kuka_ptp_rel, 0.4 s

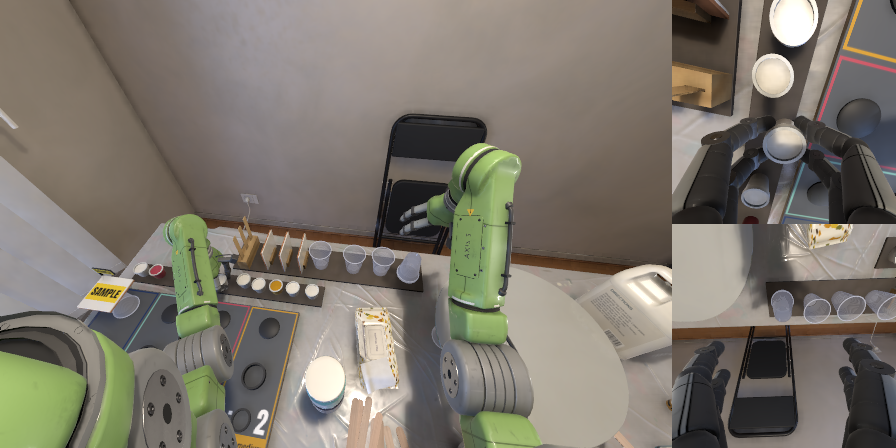R joints -3 -12 87 58 120 148 33, 554 -170 303, 34 2 -94, 0 100 2, 126, tips 18 -74 147, 18 74 147, -18 74 147, -18 -74 147. L joints 32 -8 59 49 44 -125 23, 454 431 58, 0 0 -100, -98 -19 0, 19, tips 19 18 145, 18 -17 145, -18 -17 145, -18 18 146. Torso joints 688. Base. Camera 112 12 792, 65 9 -75, 14 -99 0

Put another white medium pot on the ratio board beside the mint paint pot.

R: PTP_REL {A1 0.00, A2 0.32, A3 -0.26, A4 -0.18, A5 0.10, A6 -0.12, A7 0.09}
L: PTP_REL {A1 10.39, A2 -11.58, A3 5.60, A4 10.09, A5 4.68, A6 -7.20, A7 -19.68}
L: GRIP(3.8)
L: SET_thumb({thumb_x 0.0, thumb_y -3.0, thumb_z -0.8})
L: SET_index({index_x 0.0, index_y 1.9, index_z -0.2})
L: SET_middle({middle_x 0.0, middle_y 2.2, middle_z -0.5})
L: SET_ring({ring_x 0.0, ring_y -2.7, ring_z -1.0})
